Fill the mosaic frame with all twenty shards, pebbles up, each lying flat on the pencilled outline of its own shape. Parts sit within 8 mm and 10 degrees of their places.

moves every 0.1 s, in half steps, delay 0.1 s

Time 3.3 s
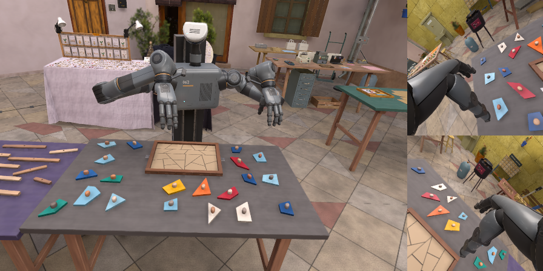C529 R474595451501600500526499404096t517487622i529606624m506607625r482607621e393592503 L580607492500600501474499597096t517513622i529394623m506393625r482393621e615617572

hold
R500496500 L500498500
R500490500e500490500 L500490500e500490500
R500480500e500480500 L500480500e500480500
R500470502e498470500 L500470500e500470502
R500462502e500462500 L500462502e500462500
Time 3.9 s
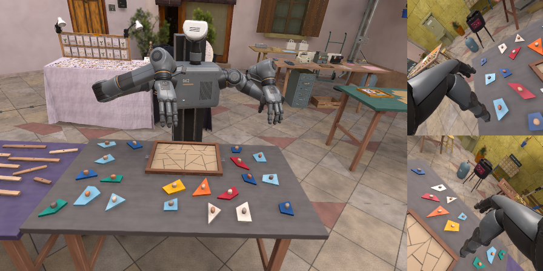C529 R474590451501600500526499404096t517487622i529606624m506607625r482607621e393589503 L580602492500600501474499597096t517513622i529394623m506393625r482393621e615613572

R500454500e502458498 L500454502e500456498
R500446500e504452497 L500446500e501452494
R500452500e502456498 L500450500e501454496
R498458500e500460500 L500458500e500460498
R500462500e498462500 L500462500e500462502
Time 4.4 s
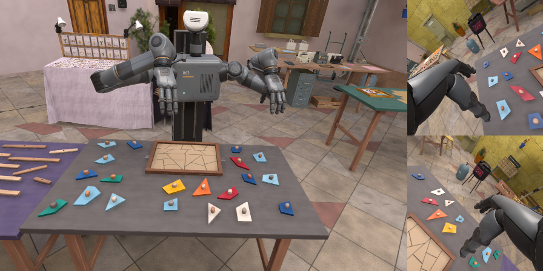C529 R474577451501600500526499404096t517487622i529606624m506607625r482607621e393577503 L580589492500600501474499597096t517513622i529394623m506393625r482393621e615601571

R500462500e500460500 L500462500e500460500
R500462500e500462500 L500462500e500462500
R500462500e500462500 L500462500e500462500
R500462500e500462500 L500462500e500462500
R500462500e500464500 L500462500e500464500
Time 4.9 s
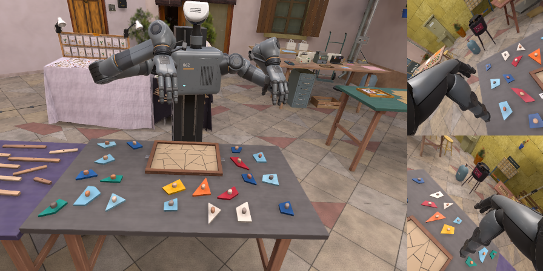C529 R474568451501600500526499404096t517487622i529606624m506607625r482607621e393567503 L580580492500600501474499597096t517513622i529394623m506393625r482393621e615591571

R500462500e500462500 L500462500e500462500
R500462500e500462500 L500462500e500462500
R500462500e500462500 L500462500e500462500
R500462500e500462500 L500462500e498462500
R500462500e498460502 L500462500e498460502
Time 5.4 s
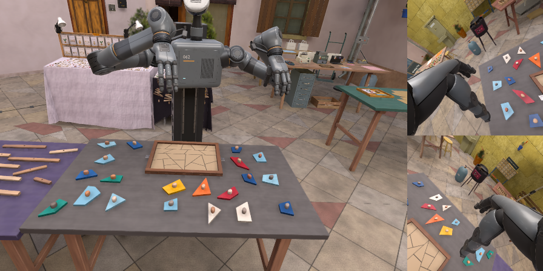C529 R474557451501600500526499404096t517487622i529606624m506607625r482607621e393556503 L580569492500600501474499597096t517513622i529394623m506393625r482393621e615581571

R500456500e498456500 L498456502e500456502
R498456502e500456500 L498454502e500456500
R498456502e500456500 L500456500e500456500
R500458500e500456500 L500458500e500458500
R500458500e500458500 L500458500e500458500
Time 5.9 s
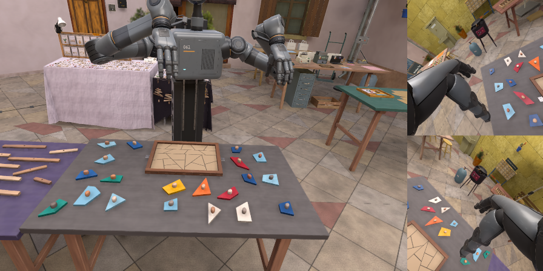C529 R474546451501600500526499404096t517487622i529606623m506607625r482607621e393545503 L580558492500600501474499597096t517513622i529394623m506393625r482393621e615569571

R500458500e500458500 L500458500e500458500
R500458500e500458500 L500460500e500458502
R500464500e498460502 L500464500e501460504
R500472500e497464505 L500472500e499466508
R500482500e498476502 L500480500e499478504
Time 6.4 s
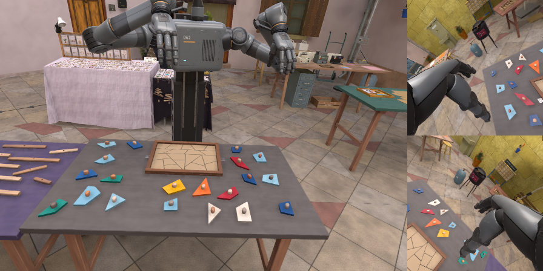C529 R474535451501600500526499404096t517487622i529606623m506607625r482607621e393534503 L580548492500600500474499597096t517513622i529394623m506393625r482393621e615558572

R500490500 Le500490502
hold
hold
hold
hold
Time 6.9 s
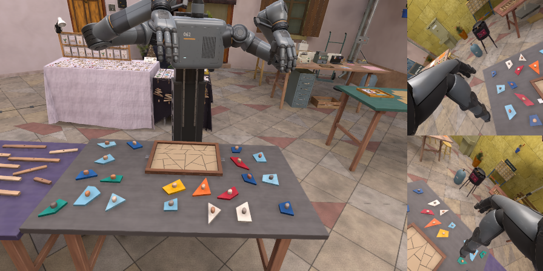C529 R474535451501600500526499404096t517487622i529606623m506607625r482607621e393533503 L580547492500600501474499597096t517513622i529394623m506393625r482393621e615557572

hold
B500500496
B500500486
B500500473
R496500501 B500500460
L494498499 B500500450
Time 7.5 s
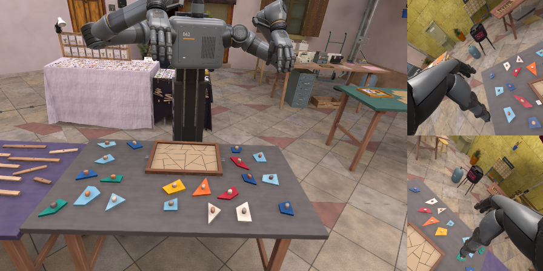C529 R465535452501600500520499402096t517487622i529606623m506607625r482607621e387533510 L573547486499600501480499598096t517513622i529394623m506393625r482393621e613557564

B500500442
R496498501 B500500435
B500500429
L500500500 B500500423
B500500420
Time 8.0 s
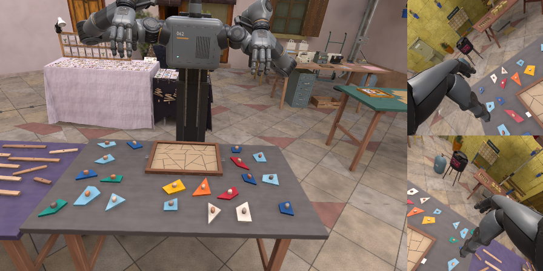C529 R428535465501600499492499400096t517487622i529606623m506607625r482607621e370533538 L541547467500600501508499600096t517513622i529394623m506393625r482393621e602557534

B500500420
B500500420
R500500502 B500500424
B500500429
B500500435
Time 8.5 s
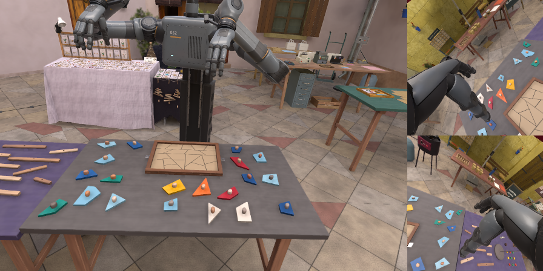C529 R397535485501600499467499406096t517487622i529606623m506607625r482607621e360533574 L507547459500600501533499594096t517513622i529394623m506393625r482393621e581557504

B500500443
B500500452
B500500462
R504498497 L504498499 B500500473
B500500486
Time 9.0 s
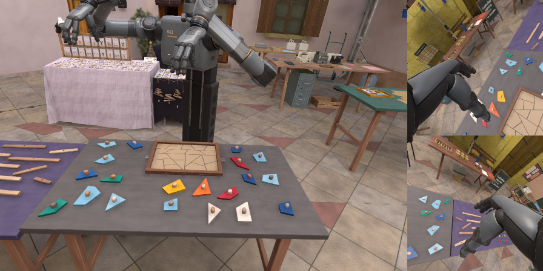C529 R380535502500600499451499413096t517487622i529606623m506607625r482607621e359533596 L484547458500600501549499587096t517513622i529394623m506393625r482393621e565557490

R504500497 L506500499
R504500497
hold
hold
hold
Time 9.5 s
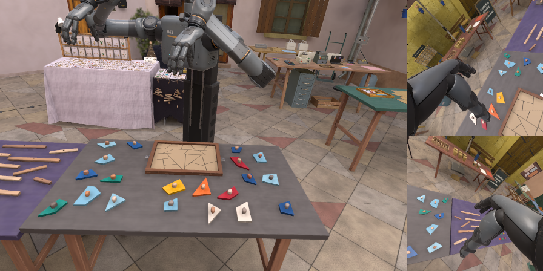C529 R380535502500600499451499413096t517487622i529606623m506607625r482607621e359533597 L484547457500600501549499587096t517513622i529394623m506393625r482393621e565557490

hold
Lr500501500
Lr502518501
Lr504547491
Lr505561462
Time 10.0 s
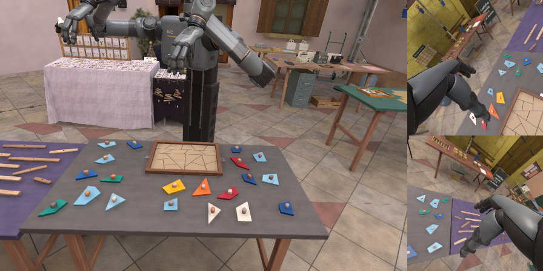C529 R380535502500600499451499413096t517487622i529606623m506607625r482607621e359533597 L484547458500600501549499587096t517513622i529394623m506393625r485430617e565557490

Lr503544447
hold
hold
Lr500500495
L504502499t500498501i500502501m500502500r500499498
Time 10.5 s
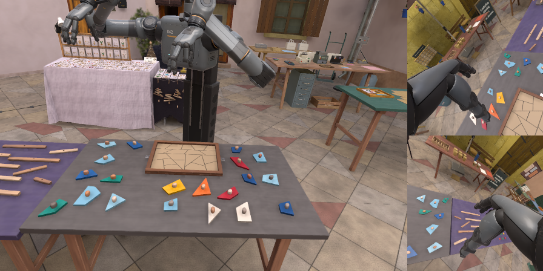C529 R380535502500600499451499413096t517487622i529606623m506607625r482607621e359533597 L484547458500600501549499587096t517513622i529394623m506393625r487460568e565557490

L521520491500494500500t500493502i499507501m500508500e535494521
L544540482498486500500t500489502i499511501m500512500e558498542
L567562473498478500500t500489501i499512500m500512500e563518562
L582572467500470500500t500488500i499511500m500512500
L588580462500466500500t500490500i499512500m500512500
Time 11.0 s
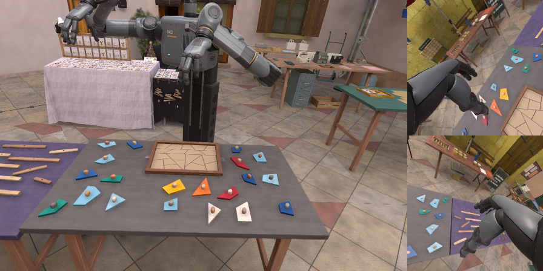C529 R380535502500600499451499413096t517487622i529606623m506607625r482607621e359533597 L497559452500600500535500594074t517499624i528409625m506408625r487460567e577560502

L588582462500464500500t500490500i499512500m500512500
L588580462500464500500t500489500i499511500m500512500
L588580462500464498500t500490500i499512500m500512500
L588580462498466498500t500491500i499511500m500512500e510536561
L588580462498466500500t500491500i499505500m500505500
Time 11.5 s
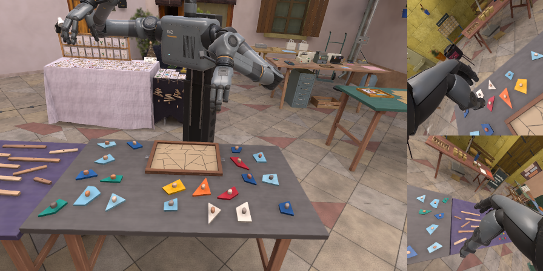C529 R380535502500600499451499413096t517487622i529606623m506607625r482607621e359533597 L521581442500600500503500600039t517483624i526428625m506428625r487460567e585570521

L588582462500464500500t500499500i500502500
L587582460500464500500t501487497i499508498m500507498r500500498
L587580460500464498500t500497500i500501500m500502500r500501500
L588580462500466498500t500491498i500504499m500504499r500500499
L588582462500466500500t501482495i499508498m500508497r500500498
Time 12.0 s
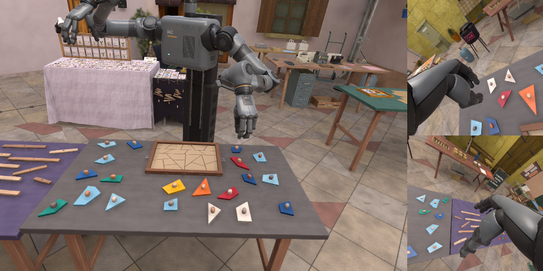C529 R380535502500600499451499413096t517487622i529606623m506607625r482607621e359533597 L548605431500600501468499595021t517471622i525435624m506434624r487460566e585576530

L586580462498464500500t499501501i500498501m500498501r500500501e491514505
L585580460498464500500e487512496
L587580460500464500500m500494502e482514488
L585580460500466500500i500498500e477516481
L585582460498466498500t500502500e474516473
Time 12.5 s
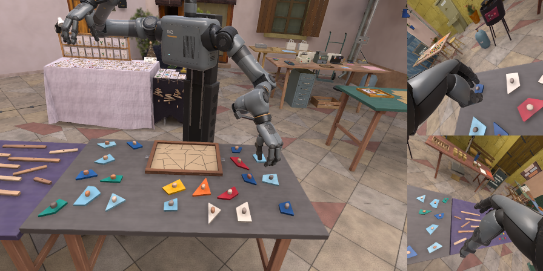C529 R380535502500600499451499413096t517487622i529606623m506607625r482607621e359533597 L569624422500600501442499581026t516474624i525432625m506432625r487460567e581579529

L585580460498464498500e469514464
L583580460498464500500e463510455
L574574464498470500500
L562570469498474500500
L538558481498484500500
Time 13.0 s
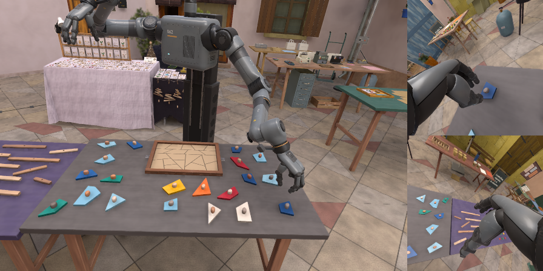C529 R380535502500600499451499413096t517487622i529606623m506607625r482607621e359532597 L591645413500600500421499561027t516475624i525432625m506431625r487460567e572582518

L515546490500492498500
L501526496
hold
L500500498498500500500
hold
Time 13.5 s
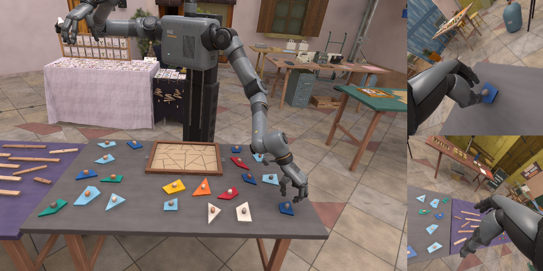C529 R380535502500600499451499413096t517487622i529606623m506607625r482607621e359532597 L593652412500600500419500558027t516475624i525432625m506431625r487460567e568582514

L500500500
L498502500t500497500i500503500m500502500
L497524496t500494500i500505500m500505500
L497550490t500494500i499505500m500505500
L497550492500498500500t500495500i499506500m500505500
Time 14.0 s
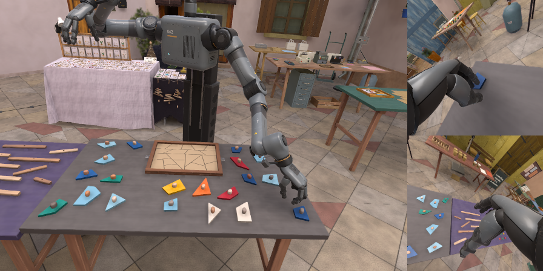C529 R380535502500600499451499413096t517487622i529606623m506607625r482607621e359532597 L592657411500600500419500558018t516470624i525436625m506435625r487460567e565583512

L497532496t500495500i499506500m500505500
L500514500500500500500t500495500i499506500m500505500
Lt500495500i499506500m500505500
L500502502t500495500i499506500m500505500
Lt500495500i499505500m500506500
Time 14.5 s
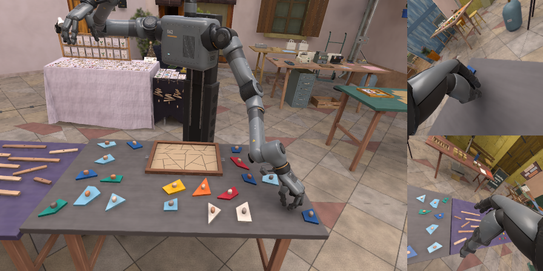C529 R380535502500600499451499413096t517487622i529606623m506607625r482607621e359532597 L592661410500600500418500558002t517463624i524445625m506443625r487460567e562583510

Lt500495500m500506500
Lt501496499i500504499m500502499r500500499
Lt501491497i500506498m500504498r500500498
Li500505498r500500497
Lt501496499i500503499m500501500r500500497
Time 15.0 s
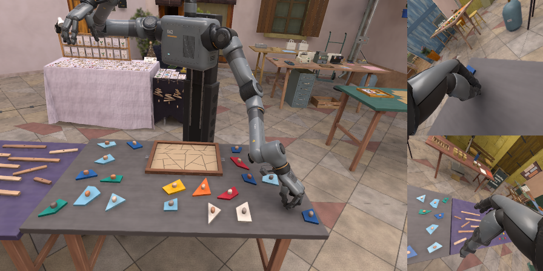C529 R380535502500600499451499413096t517487622i529606623m506607625r482607621e359532597 L592661410500600500418500558000t516458623i524448625m506449624r487460565e562583510

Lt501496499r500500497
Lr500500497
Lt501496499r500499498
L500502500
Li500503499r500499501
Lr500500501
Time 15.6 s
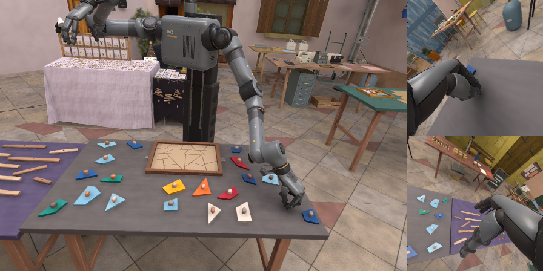C529 R380535502500600499451499413096t517487622i529606623m506607625r482607621e359532597 L592662410500600500418500558000t517459624i524448625m506448624r487459562e562583510

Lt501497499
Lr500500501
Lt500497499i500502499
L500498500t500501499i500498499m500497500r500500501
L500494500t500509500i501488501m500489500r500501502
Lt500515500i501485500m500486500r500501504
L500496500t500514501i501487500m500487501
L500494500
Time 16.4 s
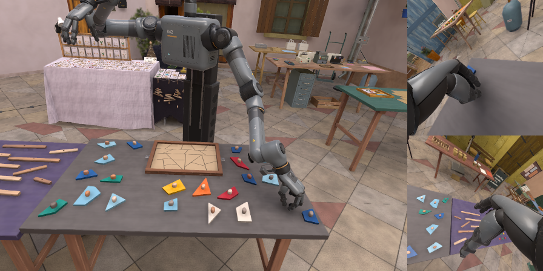C529 R380535502500600499451499413096t517487622i529606623m506607625r482607621e359532597 L592661410500600500418500558017t516469624i525436625m506437624r487460566e562583510

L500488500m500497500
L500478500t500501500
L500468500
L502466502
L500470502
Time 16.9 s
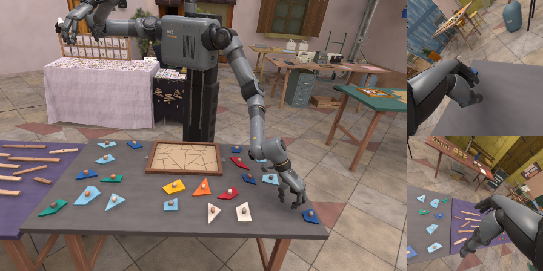C529 R380535502500600499451499413096t517487622i529606623m506607625r482607621e359532597 L592655410500600500418500558026t516474624i525431625m506432625r487460567e565583512

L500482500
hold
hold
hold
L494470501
